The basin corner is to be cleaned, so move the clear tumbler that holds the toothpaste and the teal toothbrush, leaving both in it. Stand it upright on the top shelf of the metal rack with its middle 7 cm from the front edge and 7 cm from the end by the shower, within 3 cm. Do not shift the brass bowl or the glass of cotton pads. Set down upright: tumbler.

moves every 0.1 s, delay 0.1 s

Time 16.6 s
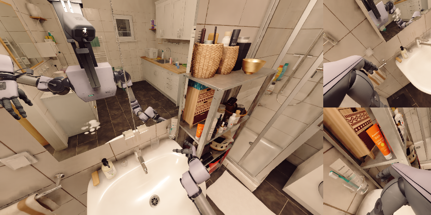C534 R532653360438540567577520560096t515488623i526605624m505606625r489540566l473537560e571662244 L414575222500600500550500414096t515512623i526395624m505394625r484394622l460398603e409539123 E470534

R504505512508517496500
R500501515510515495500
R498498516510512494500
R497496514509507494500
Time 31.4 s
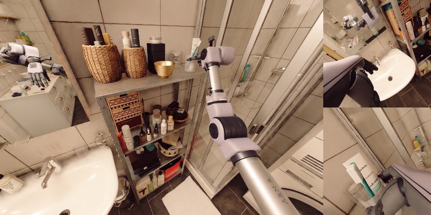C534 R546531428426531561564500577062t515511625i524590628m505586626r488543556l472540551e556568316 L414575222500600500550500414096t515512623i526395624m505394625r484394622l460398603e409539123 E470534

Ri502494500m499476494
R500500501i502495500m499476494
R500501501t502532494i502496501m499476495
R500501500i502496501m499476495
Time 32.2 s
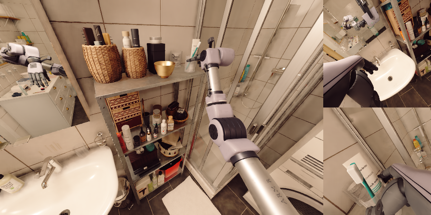C534 R546532429427531561564500577062t515511625i524589628m505586626r488543556l472540551e556569316 L414575222500600500550500414096t515512623i526395624m505394625r484394622l460398603e409539123 E470534

R500502500i502496501
R500503500i502496501m499476495
R500499500i502496501m499476495
Ri502495500m499476494
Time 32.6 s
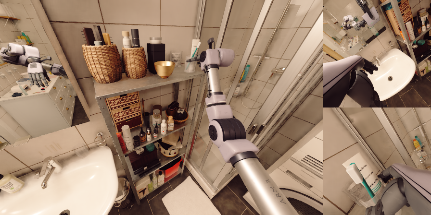C534 R546532428427530561564499577062t515511625i524590628m505586626r488543556l472540551e556570316 L414575222500600500550500414096t515512623i526395624m505394625r484394622l460398603e409539123 E470534

Ri502495500m499476494
Ri502495500m499476494
Ri502496501m499476495
Ri503496501m499476495
R500500500t502526496i502497500m499480496
Rt501510499i501498500m500492499
Rt500499500i500499500m500500501
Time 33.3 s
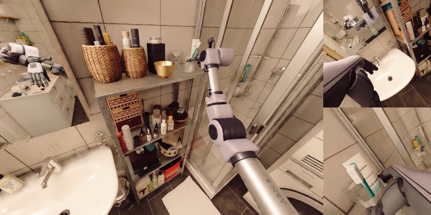C534 R546532428427531561564500577062t515510625i524589628m505586626r488543556l472540551e556570316 L414575222500600500550500414096t515512623i526395624m505394625r484394622l460398603e409539123 E470534

Ri500501500m500501500
hold
Rt501501500i500502500m500501499
Rt501499500i500503500m500502500
Rt501493500i501507499m500508500r500499502l500499502
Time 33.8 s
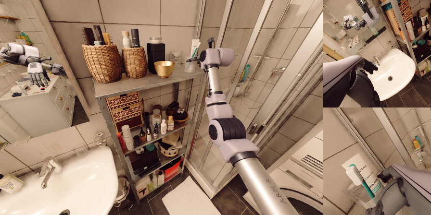C534 R546532428427531561564500577067t515508625i524591628m505588626r488543556l472540551e556570316 L414575222500600500550500414096t515512623i526395624m505394625r484394622l460398603e409539123 E470534

Rt500485499i501510498m500510500r500499505l500499504
Rt500488499i501510497r500499505l500499504
Rt500494499i501507498r500499506l500499505
Rr500499505l500499504
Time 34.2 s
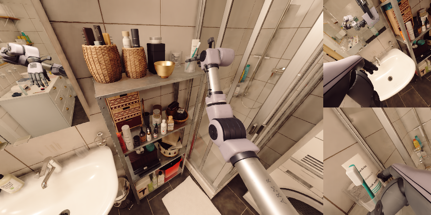C534 R546532428427531561564500577090t515495624i525601626m505598626r488542561l473539555e556570316 L414575222500600500550500414096t515512623i526395624m505394625r484394622l460398603e409539123 E470534

R501500500t500501501i500504499r500499504l500499503
R505500496
R510499491l500500501
R517499486t500501500l500500501
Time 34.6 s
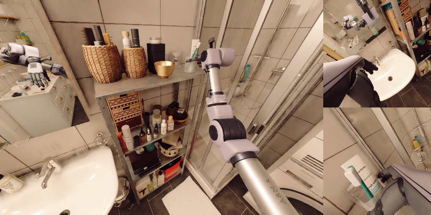C534 R548532427427531561564500577091t515495625i526605625m505598626r489540566l473538559e557571316 L414575222500600500550500414096t515512623i526395624m505394625r484394622l460398603e409539123 E470534

R521499482t500496500i500501500m500504500
R524499478500501500500t500493499m500507500
R524499474500502500500t500493498m500507499
R527500467500504500500
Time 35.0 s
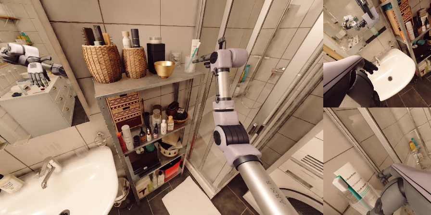C534 R558531418428530562565500576096t515489623i526605625m505605626r489540566l473538560e565581317 L414575222500600500550500414096t515512623i526395624m505394625r484394622l460398603e409539123 E470534

R529501461500505500500
R529502460500505500500
R526502464499505500500
R519501473499504500500
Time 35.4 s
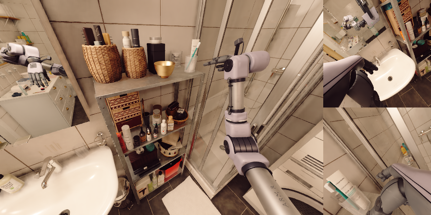C534 R568532404432530567570499571096t515488623i526604625m505606625r489540566l473538560e576590315 L414575222500600500550500414096t515512623i526395624m505394625r484394622l460398603e409539123 E470534

R513500481
R507500491
R503500497500500500500
hold
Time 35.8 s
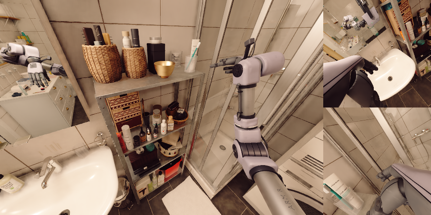C534 R573532398434531569573500569096t515488623i526604625m505606625r489540566l473538560e585593313 L414575222500600500550500414096t515512623i526395624m505394625r484394622l460398603e409539123 E470534

hold
hold
hold
hold
